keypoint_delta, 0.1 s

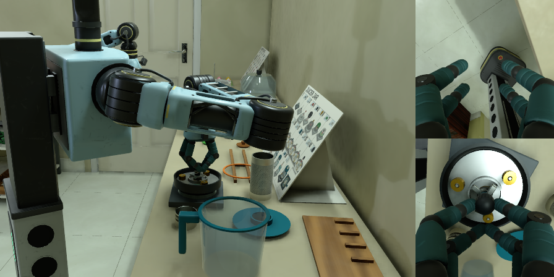R -13 421 1053, 1 100 -4, 95 0 33, 18, tips 19 -17 130, 19 17 130, -19 6 127, -19 -5 127. L -271 306 1442, 0 100 0, 85 0 -53, 42, tips 18 29 131, 19 -29 131, -19 -29 131, -19 29 131. Base. Camera 521, 1 31 95, 100 -2 0

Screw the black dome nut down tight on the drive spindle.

R492503501506501517478501476t500514495i500478490m500489494r500511494 L500500500504500498497500503t500500500i500500500m500499500 B500500500
